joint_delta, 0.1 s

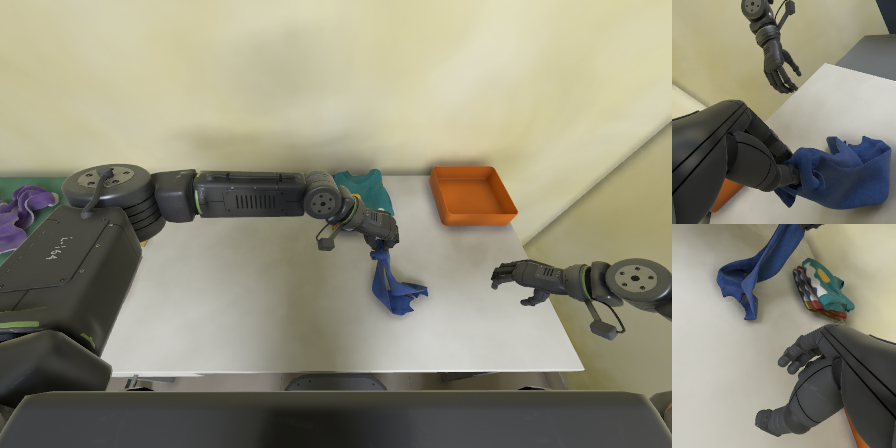R joints 66 102 -103 117 117 -29 -62, 323 -388 882, 0 0 -100, 65 76 0, 49, tips 13 9 104, 18 70 105, 4 70 105, -11 70 102, -23 72 92. L joints 76 24 -98 103 95 -33 -26, 402 -106 942, -2 -23 -97, 9 97 -23, 2, tips 11 -28 106, 14 -42 105, 4 -43 105, -11 -39 103, -23 -40 92. Torso joints 762. Base. Head 0 54. Camera 126 -2 1422, 58 0 -81, 0 -100 0

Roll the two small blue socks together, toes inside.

R500499499500500501499501t500500500i500500500m500500500r500500500l500500500 L490518481494506500470498t505473489i502513494m500506497r500500500l500499500 B500500500
